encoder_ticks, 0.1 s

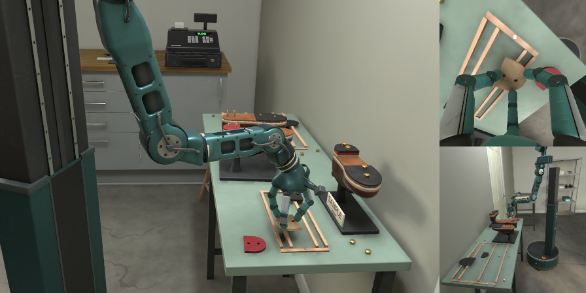R joints -41 9 82 -11 -52 -164, 410 262 64, 0 0 -100, -88 -47 0, 44, tips 0 -30 152, 27 16 153, -27 15 152. Torso joints 822. Base. Camera 496 -696 657, -26 89 -39, 95 29 3
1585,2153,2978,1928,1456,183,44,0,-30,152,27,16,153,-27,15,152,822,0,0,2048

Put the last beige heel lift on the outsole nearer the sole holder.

1585,2153,2996,1931,1437,178,29,0,-22,149,15,9,148,-16,9,148,822,0,0,2048
